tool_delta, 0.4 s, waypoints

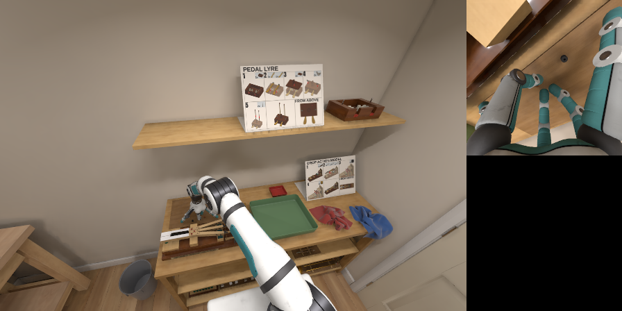R -216 936 615, 0 100 1, -15 -1 99, 16, tips 0 -17 145, 110 -36 132, 10 13 145, -9 12 145, -109 -35 133. Base. Camera 1838, 0 59 81, 100 0 0

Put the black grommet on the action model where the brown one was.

R547488501500500500503t500499502i503499497m500502501r499502501l496499496 B500500500
